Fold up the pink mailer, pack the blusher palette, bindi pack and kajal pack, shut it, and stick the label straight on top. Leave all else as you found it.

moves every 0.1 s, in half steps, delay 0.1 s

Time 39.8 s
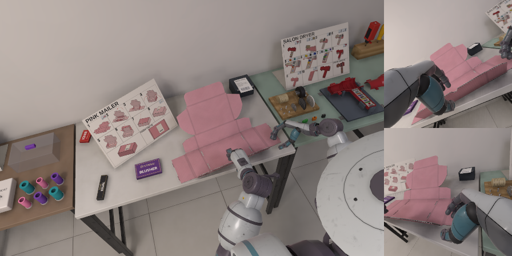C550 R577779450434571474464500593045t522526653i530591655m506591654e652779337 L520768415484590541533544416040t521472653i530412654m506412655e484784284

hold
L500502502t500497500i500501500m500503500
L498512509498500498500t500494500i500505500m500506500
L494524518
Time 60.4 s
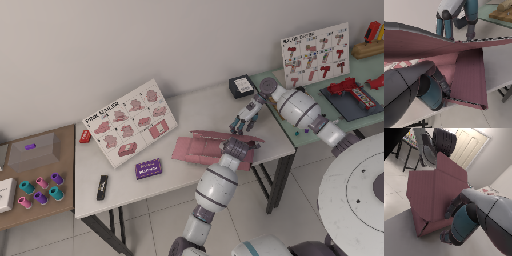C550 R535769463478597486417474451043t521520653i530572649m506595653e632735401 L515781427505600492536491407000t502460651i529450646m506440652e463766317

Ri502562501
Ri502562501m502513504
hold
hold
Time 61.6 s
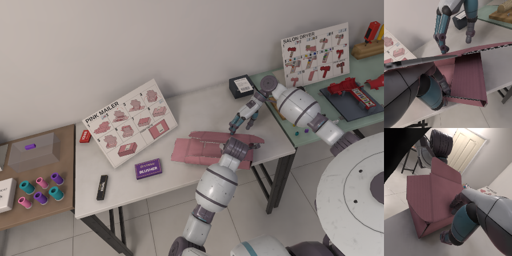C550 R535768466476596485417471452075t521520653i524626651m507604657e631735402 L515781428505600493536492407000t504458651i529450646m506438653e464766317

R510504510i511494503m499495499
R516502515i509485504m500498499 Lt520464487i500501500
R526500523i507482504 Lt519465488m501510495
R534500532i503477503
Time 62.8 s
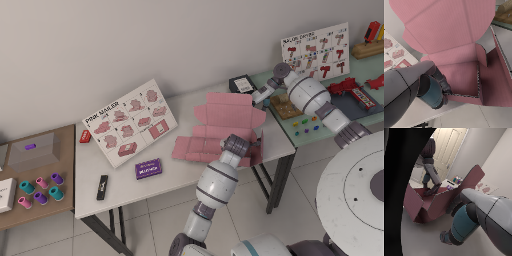C550 R552762482480595477406474476055t521520653i530595654m506596654e635725406 L515779430505600492536491407000t506454651i529448647m507434654e464765320

R530494514476548491500e548510483
R531498512476548491500
R531498512474548491500
R531494512474546491500 Lt517469489i500504498
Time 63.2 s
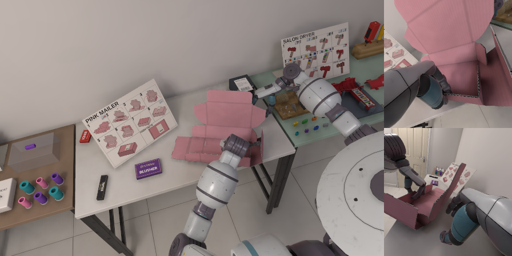C550 R559761484477591467403481515055t521520653i530595654m506596654e645727403 L515780430505600492536490407000t506454651i529448647m507434654e465765320

R527498510478540493500
R523498509482532494500
R511500504491518496500
R504502501498506498500
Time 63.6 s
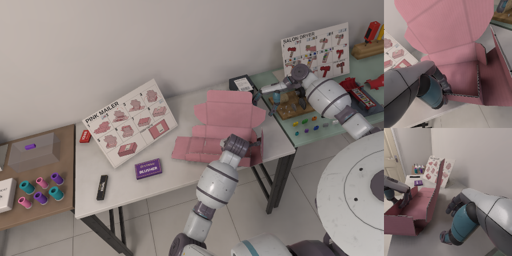C550 R564759486471587459411492545055t521520653i530595654m506596654e653728400 L515780430505600492536491407000t506454651i530448647m507434654e464765320

hold
hold
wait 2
R500504498
hold
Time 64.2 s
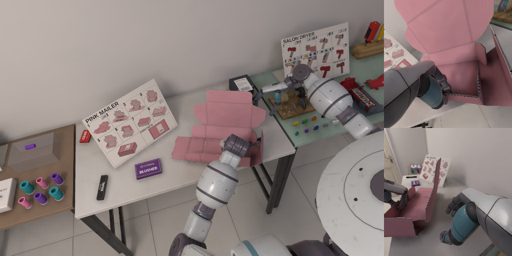C550 R565759486471586459412493547055t521520653i530595654m506596654e654728399 L515780430505600492536491407000t506454651i530448647m507434654e464765320

R502504498
hold
hold
R508506498491516504500t500498500i500502500m500502500 Lt512477493m500511495
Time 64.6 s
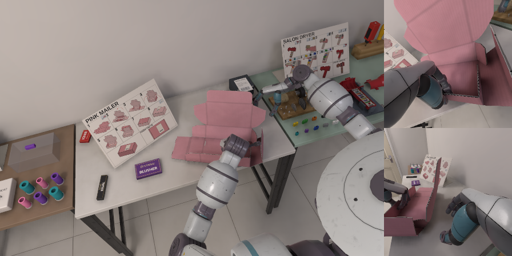C550 R565759486471586459412493547055t521520653i530595654m506596654e654729399 L515780430505600492536491407000t506454651i530448647m507434654e464765320

R518510498484530510500t500495500i500506500m500505500 Lt504492499i500501500m500504499
R529516494480540513500t500492500i500509500m500508500 Lt500501500i500499500m500499500
R531514493478544513500t500490500i500511500m500510500
R531516491477546515500t500489500i500511500m500511500e562530445 Lt501500500i500498500m500498500
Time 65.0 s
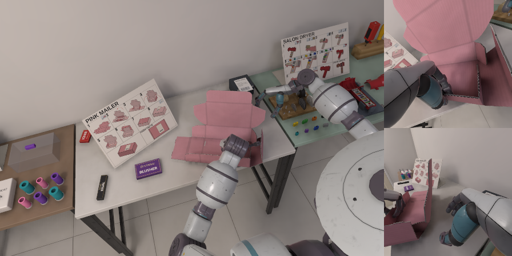C550 R567761485459581458423494563065t521516653i530601654m506601654e661733394 L515780430505600492536490407000t504456652i530448647m507434654e465765320

R528518490475546516500t500489500i500511500m500511500
R526518490475546516500t500489500i500510500m500511500 Lt502502500i501497501m500497500
R526516490477546515500t500489500i500510500m500510500 L498498500t507505500i501489503m500492500
R528518490477546515500t500489500i500510500m500510500 L496486493t512509501i501480506m500488500
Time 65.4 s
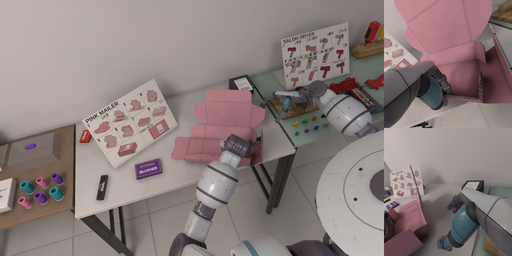C550 R573763484437568462449500586093t521502653i530615655m506615654e673739382 L515780430505600491536490407000t505457652i530446648m507432654e465766320

R526518488477546515500m500507500 L493472485502502502500t514511500i500477505m499486500
R523514491480540513500 L486466481507508503500t510510501i499479503m499489500
R517510492484530510500 L481470480513516501500t505507501i499485502m499491501
R509506494491518506500 L475480481519526502500m500495500
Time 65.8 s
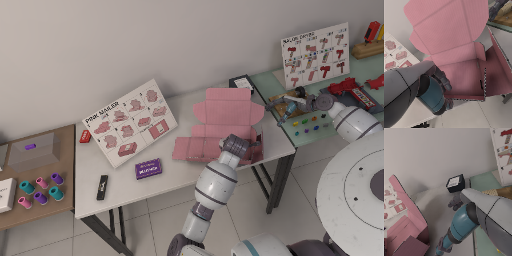C550 R578766482420555475478511597114t521491653i530625655m506625655e683742371 L514775427504600494534493406030t520469652i531420654m506416654e462765318

R502504498 L473486481525532503500
L473488481527534502500i500499500
L473488481527534500500e429480421
L471490482527534500500e429472419
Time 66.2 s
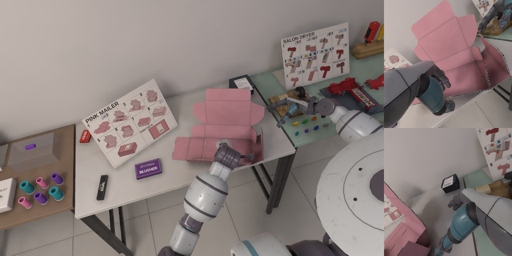C550 R578767482417552480486515598114t521491653i530625655m506625654e686742368 L509770424501599510513510401040t521473653i530412655m506411654e450763306

L471490482529532502500e433470418
L474492483527530500500e441468425
L478494484520526500500
L486494493512516499500
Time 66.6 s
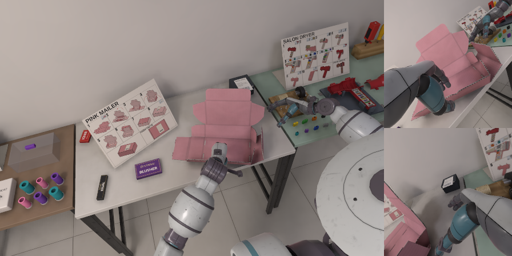C550 R579767482417552480485515598114t521491653i530625655m506625654e686742368 L503768421504596528489528405041t521473653i530412655m506411654e436757290

hold
hold
hold
hold
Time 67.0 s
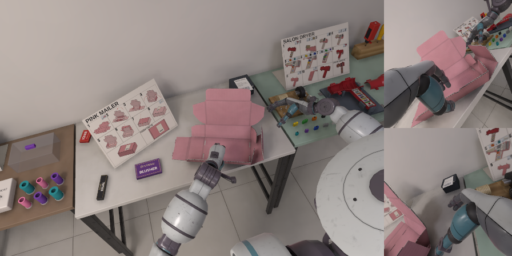C550 R579767482417552480485515598114t521491653i530625655m506625654e686742368 L502767420506594533482533407041t521473653i530412655m506411654e432754286

hold
hold
R500500500
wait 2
L503516505504498499500t500496500i500504500m500503500
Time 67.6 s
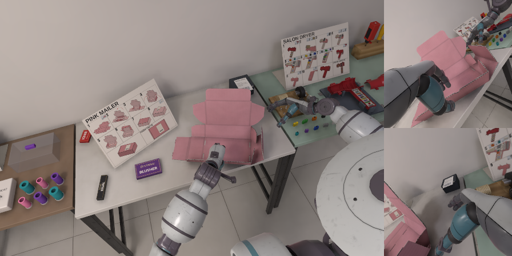C550 R578767482417552480485515598114t521491653i530625655m506625654e686742368 L502767420506594533482533407041t521473653i530412655m506411654e432754286

L506530511506496499500t500494500i500506500m500504500
L509540512506496499500m500504500
L507536515506496499500t500495500i500506500m500504500
L509536514506496499500t500496500i500506500m500504500
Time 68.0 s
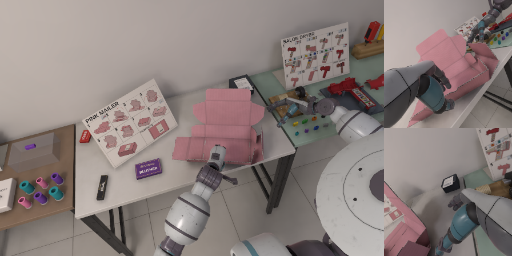C550 R578767482417552480485515598114t521491653i530625655m506625654e686742368 L503772422506593536484536408031t521467653i530417655m506415654e436758284

L507534513506496501500t500496500i500506500m500504500
L506520507t500496500i500506500m500504500
L500506502t500496500i500506500m500504501
Lt500496500i500506500m500504501
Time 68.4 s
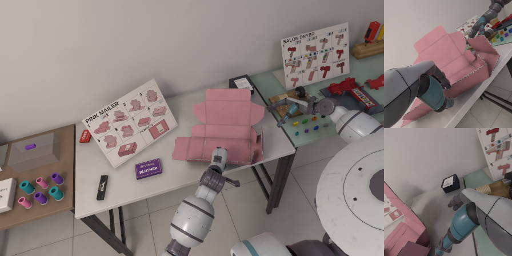C550 R579767482417552480485515598114t521491653i530625655m506625654e686742368 L504779425505592539487540409020t521463653i530424655m506420654e441762283

R500500500 Lt500495500i500506500m500505500
Lt500495500i500506500m500506500
Lt500495500i500506500m500506500
Lt500495500m500506500
